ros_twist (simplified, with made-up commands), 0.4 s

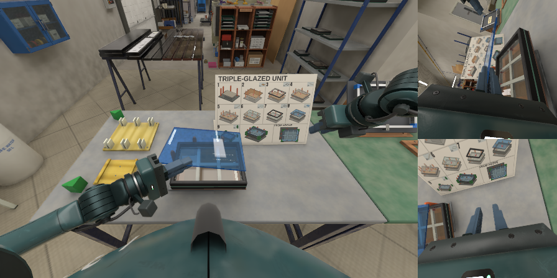R 448 -329 251, 53 1 -85, 0 -100 -1, 24. L 361 60 204, 58 -81 -12, -14 5 -99, 4. Base. Head 0 45. Camera 111 0 548, 71 0 -71, 0 -100 0

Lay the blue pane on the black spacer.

right_twist: {linear: {x: 0.000, y: 0.000, z: 0.000}, angular: {x: 0.00, y: 0.00, z: 0.00}}
right_gripper: {position: 0.024}
left_twist: {linear: {x: -0.071, y: -0.039, z: -0.113}, angular: {x: -0.08, y: -0.27, z: 0.21}}
left_gripper: {position: 0.000}
cmd_vel: {linear: {x: 0.000, y: 0.000}, angular: {z: 0.000}}
head: {pan: 0.00, tilt: 0.00}
